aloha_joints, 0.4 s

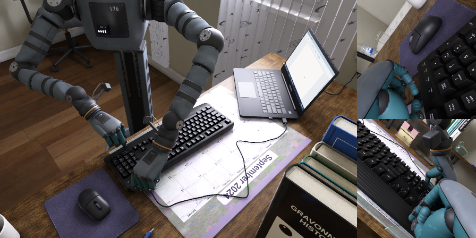R joints 46 31 -73 104 -143 34 -162, 430 70 31, 19 31 -93, 51 78 36, 0, tips 21 44 80, 17 47 124, 6 43 74, -10 40 66, -22 39 60. L joints 89 39 -126 75 80 -7 5, 580 171 11, 25 5 -97, -71 68 -15, 1, tips 15 -35 107, 19 -57 108, 6 -45 62, -10 -43 56, -22 -41 51. Torso joints 661. Camera 1006 295 725, -71 -5 -70, -6 100 -1
[1.548, 0.680, -2.203, 1.315, 1.405, -0.125, 0.079, 0.01, 0.015, -0.035, 0.107, 0.019, -0.057, 0.108, 0.006, -0.045, 0.062, -0.010, -0.043, 0.056, -0.022, -0.041, 0.051, 0.795, 0.542, -1.278, 1.813, -2.496, 0.587, -2.821, 0.00, 0.021, 0.044, 0.080, 0.017, 0.047, 0.124, 0.006, 0.043, 0.074, -0.010, 0.040, 0.066, -0.022, 0.039, 0.060, 0.661]

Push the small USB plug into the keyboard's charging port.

[1.482, 0.714, -2.069, 1.350, 1.124, -0.235, 0.304, 0.00, 0.021, -0.053, 0.096, 0.022, -0.041, 0.097, 0.006, -0.044, 0.063, -0.010, -0.043, 0.055, -0.021, -0.041, 0.051, 0.784, 0.528, -1.288, 1.783, -2.507, 0.586, -2.826, 0.00, 0.021, 0.045, 0.080, 0.015, 0.062, 0.127, 0.006, 0.043, 0.074, -0.010, 0.040, 0.066, -0.022, 0.039, 0.060, 0.660]
